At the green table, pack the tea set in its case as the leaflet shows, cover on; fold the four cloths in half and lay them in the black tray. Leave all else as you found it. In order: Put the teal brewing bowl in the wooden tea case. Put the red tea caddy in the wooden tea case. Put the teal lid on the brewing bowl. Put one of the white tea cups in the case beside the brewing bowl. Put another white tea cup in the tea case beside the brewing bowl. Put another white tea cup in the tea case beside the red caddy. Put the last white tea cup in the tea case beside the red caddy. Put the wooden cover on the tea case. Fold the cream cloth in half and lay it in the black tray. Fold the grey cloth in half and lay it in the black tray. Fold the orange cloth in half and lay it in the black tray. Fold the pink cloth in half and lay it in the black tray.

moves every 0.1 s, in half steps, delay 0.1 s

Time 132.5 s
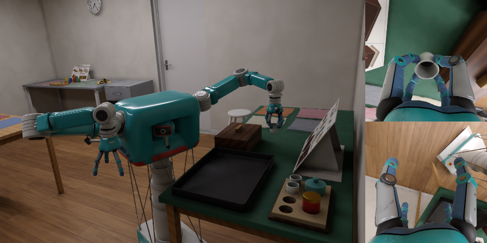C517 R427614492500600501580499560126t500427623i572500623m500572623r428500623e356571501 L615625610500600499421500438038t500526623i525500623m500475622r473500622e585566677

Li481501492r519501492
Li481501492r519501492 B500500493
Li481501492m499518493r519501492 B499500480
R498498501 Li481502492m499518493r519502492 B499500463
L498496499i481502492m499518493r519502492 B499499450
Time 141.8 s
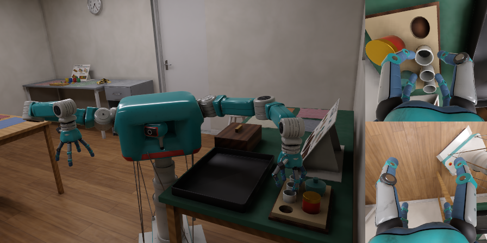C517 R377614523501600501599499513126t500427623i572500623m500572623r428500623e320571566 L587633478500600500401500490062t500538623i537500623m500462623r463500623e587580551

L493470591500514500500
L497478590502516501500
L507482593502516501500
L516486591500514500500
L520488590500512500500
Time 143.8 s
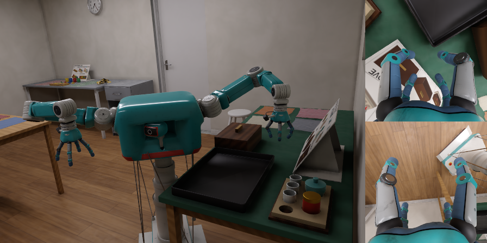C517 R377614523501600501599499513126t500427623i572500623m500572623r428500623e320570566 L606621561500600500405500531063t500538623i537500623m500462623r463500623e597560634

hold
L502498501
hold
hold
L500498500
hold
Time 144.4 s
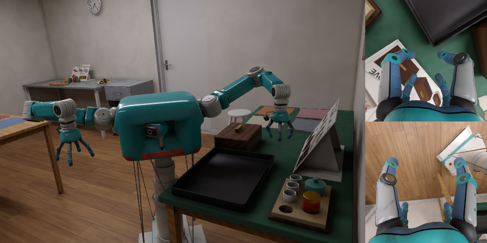C517 R377614523501600501599499513126t500427623i572500623m500572623r428500623e320570566 L607621561500600500405500530063t500538623i537500623m500462623r463500623e597560634

L500498500
hold
B500500506
B499500516
B499500529
L500496506500500500500 B499501539
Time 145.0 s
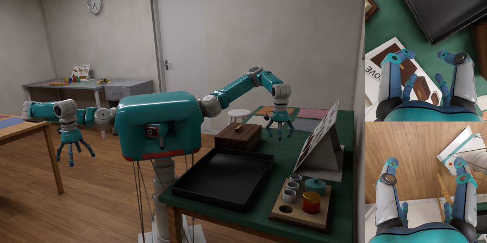C517 R380614521501600501599499516126t500427623i572500623m500572623r428500623e321570564 L607622565500600500404500528063t500538623i537500623m500462623r463500623e597560636

R502498499 L501498502 B498502549
B498502558
R500498500 L499498502 B498503566
B497505571
B497506577
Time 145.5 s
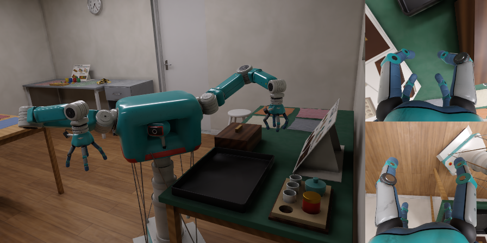C517 R400614506500600501593499538126t500427623i572500623m500572623r428500623e333571533 L612622600500600500400500506063t500538623i537500623m500462623r463500623e585560668

R500498500 L499498502 B497508581
B497509581
B497511579
B497512576
B496514570
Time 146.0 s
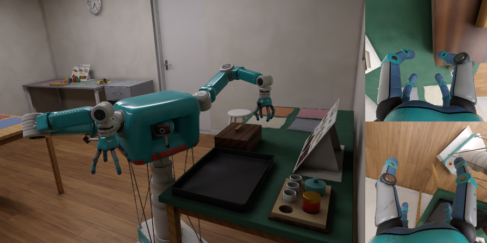C517 R427614494500600501580499560126t500427623i572500623m500572623r428500623e354571506 L608622640500600500402500480063t500538623i537500623m500462623r463500623e567560696

B496516563
L500496500 B496518557
B496519547
L502498499 B495520536
R498498501 L501498498 B495521525
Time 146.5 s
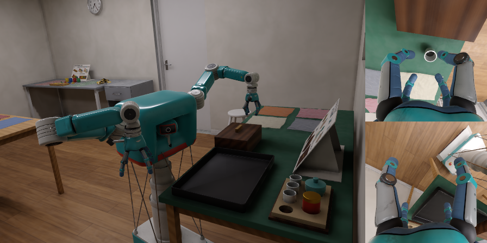C517 R452614490500600501565499576126t500427623i572500623m500572623r428500623e379571484 L598621670500600500408500460063t500538623i537500623m500462623r463500623e544560717

B496522516
L500498500
hold
hold
L499508502500504500500t500504500i504500500m500496500r496500500 B500500500
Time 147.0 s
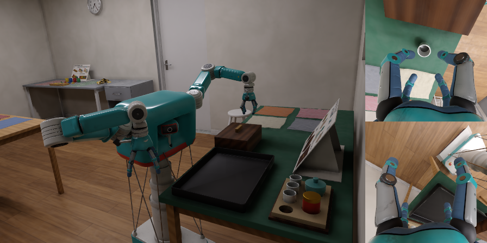C517 R456614489500600501562499578126t500427623i572500623m500572623r428500623e385571480 L595621675500600500410500456063t500538623i537500623m500462623r463500623e538560721

L504524501500508500500t500506500i506500500m500494500r493500500
L509538498500514500500
R499496504 L502540509500516500500
R499496504 L501532511500512500500i502500500
L505526503500508500500
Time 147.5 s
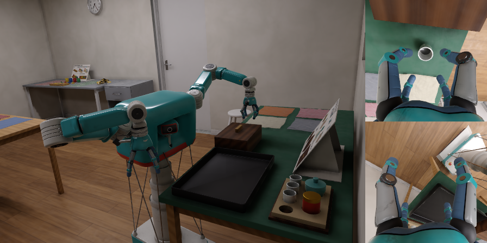C517 R456613489500600501562499578126t500427623i572500623m500572623r428500623e385571479 L596630676500600500406500466074t500544623i543500623m500457623r456500623e541560720

L502514501500506500500
L500500500
R495496503
L501498496
R498498499
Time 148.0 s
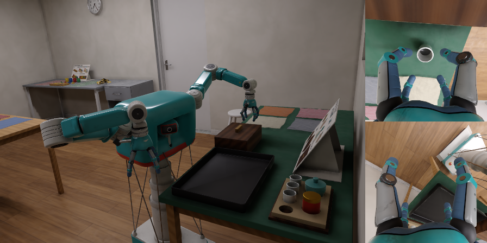C517 R457614489500600501562499578126t500427623i572500623m500572623r428500623e386571479 L597633676500600500405500469074t500544623i544500623m500456623r456500623e541560720

hold
hold
L500504500
L500514500
L500524500
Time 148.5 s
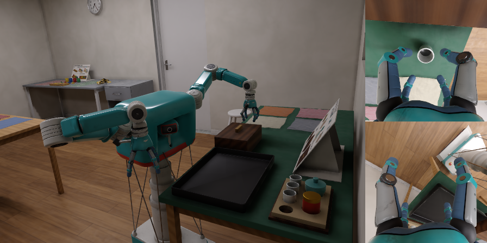C517 R456614489500600501562499578126t500427623i572500623m500572623r428500623e385571480 L597634676500600500405500469074t500544623i544500623m500456623r456500623e541560720

L500530500
L500532500
L500530500
L500532500
L500530500
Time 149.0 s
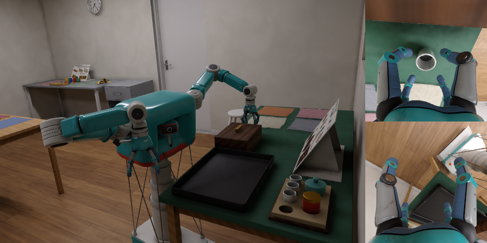C517 R456614489500600501562499578126t500427623i572500623m500572623r428500623e385571480 L597644676499600500405499469074t500544623i544500623m500456623r456500623e545561718

L499524502
L499516502
L500506500
hold
hold
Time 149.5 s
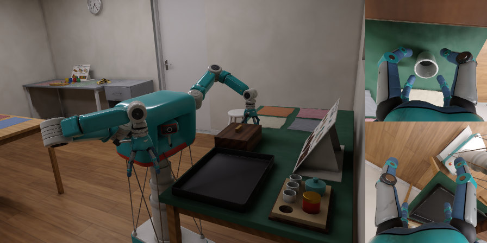C517 R457614489500600501562499578126t500427623i572500623m500572623r428500623e385571480 L597648676499600500405500469074t500544623i544500623m500456623r456500623e546562718

Lt500496500i496500500m500504500r504500500
Lt500495500i495500500m500505500r505500500
Lt500495500i495500500m500505500
Lt500495500i495500500m500505500r505500500
Lt500496500i495500500m500505500r505500500
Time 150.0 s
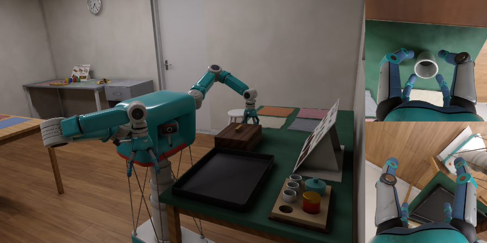C517 R456614489500600501562499578126t500427623i572500623m500572623r428500623e385571480 L597648676500600500405500469064t500538623i539500623m500461623r461500623e546562718

Lt500496500i495500500m500505500
Lt500496500i495500500m500505500r504500500
Lt500496500i495500500m500505500r504500500
Lt500496500i495500500m500505500r504500500
Lt500496500i495500500m500505500r504500500
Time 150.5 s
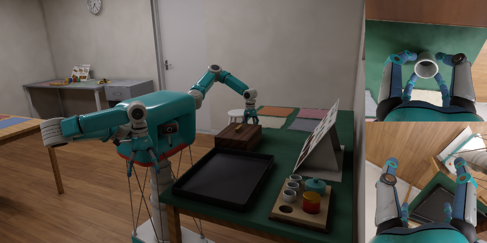C517 R457614489500600501562499578126t500427623i572500623m500572623r428500623e385571480 L597648676500600500405500469052t500533623i532500623m500468623r466500623e546562718

Lt500496500i495500500m500505500r504500500
Lt500496500i495500500m500505500r504500500
Lt500496500i495500500m500505500r504500500
Lt500496500i497500500m500501500r504500500
Lt500499500i498500499m500502499r501500500
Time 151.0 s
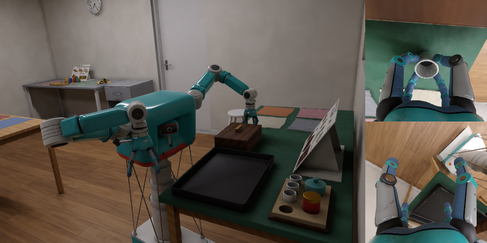C517 R456614489500600501562499578126t500427623i572500623m500572623r428500623e385571480 L597648676500600500405500469041t500528623i527500624m500473623r471500623e546562718

Lt500495498i490500496m500509497r508500498
Lt500490496i483500493m500517493r515500494
Lt500486494i479500491m500521491r520500492
hold
hold
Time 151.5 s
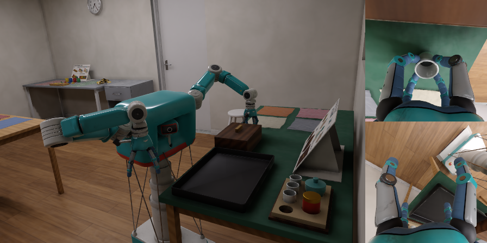C517 R457614489500600501562499578126t500427623i572500623m500572623r428500623e385571480 L597648676500600500405500469038t500526622i525500623m500474623r473500622e546562718

L500476500
L500450500
L501426498
L503416497500494500500e481498510
L508426492500482500500e492504506
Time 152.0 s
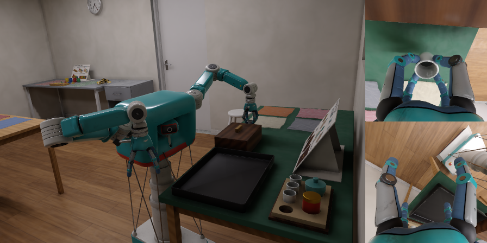C517 R456614489500600501562499578126t500427623i572500623m500572623r428500623e385571480 L597636675500600500405500468038t500526622i525500623m500474623r473500622e543561719

L515444483500472500500
L519456474500468500500
L525460467500466500500
L526468463500466500500
L525476459500466500500
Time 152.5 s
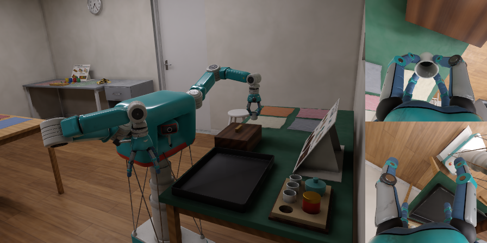C517 R456614489500600501562499578126t500427623i572500623m500572623r428500623e385571480 L603622669500600500418500443038t500526622i525500623m500474623r473500622e547562717

L524486457500466500500
L524492457500466500500
L522496454500466500500
L520498447500466500500
L517498442500466500500
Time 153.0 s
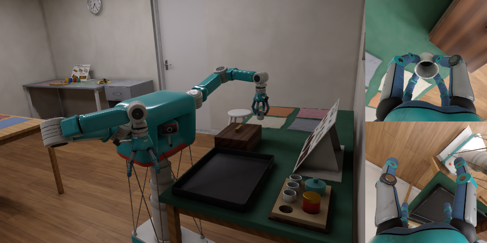C517 R457614489500600501562499578126t500427623i572500623m500572623r428500623e385571480 L609620656500600500441500419038t500526622i525500623m500474623r473500622e558565710

L515496442498466499500
L513496452498472499500
L509498465500482500500
L503498480500490500500
hold
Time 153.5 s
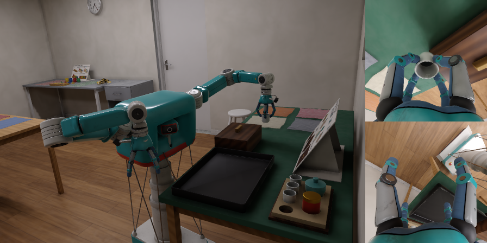C517 R457614489500600501562499578126t500427623i572500623m500572623r428500623e385571480 L613620643500600500463500407038t500526622i525500623m500474623r473500622e569568701

hold
hold
hold
hold
B500500498
B500500491
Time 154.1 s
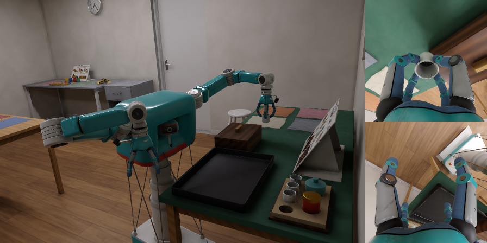C517 R457614489500600501562499578126t500427623i572500623m500572623r428500623e385571480 L613620643500600500463500407038t500526622i525500623m500474623r473500622e568568701

B500500480
L498496499 B499500470
R496498501 B499499461
B499498454
R500498500 L502498499 B499497445
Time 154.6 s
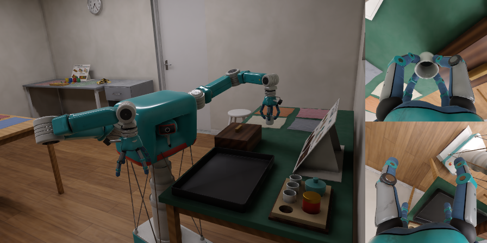C517 R445614491500600501569499572126t500427623i572500623m500572623r428500623e375571487 L616620628500600500454500411038t500526622i525500623m500474623r473500622e576568693

L501498498 B499496438
B500494433
R498498499 L499498498 B499493428
B499491423
B499489420
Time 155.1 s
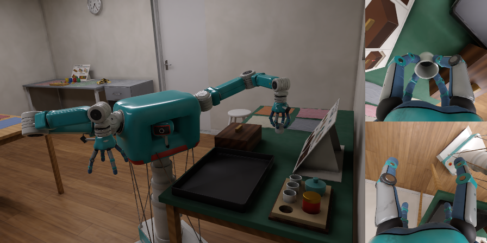C517 R418614498500600501585499553126t500427623i572500623m500572623r428500623e350570510 L617620590500600500434500425038t500526622i525500623m500474623r473500622e593568664

L501498498 B499487421
B499485419
B500483419
B501481422
L498498499 B501479429
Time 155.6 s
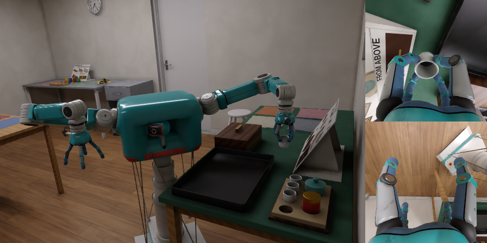C517 R388614516501600501597499526126t500427623i572500623m500572623r428500623e327570547 L606620545500600500415500448038t500526622i525500623m500474623r473500622e605568623

R500498500 B501477438
B500475448
B500473454
L501498502 B500471458
B499470467
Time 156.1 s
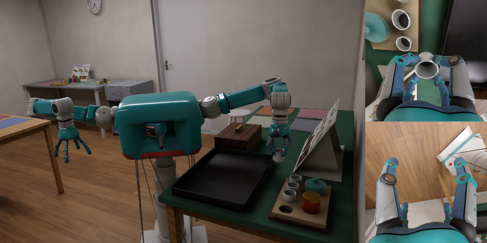C517 R370614534501600501600499503126t500427623i572500623m500572623r428500623e318570580 L588620512500600500405500469038t500526622i525500623m500474623r473500622e605568586

R501498498 L502498501 B499469479
L505496505 B498468480
hold
hold
hold
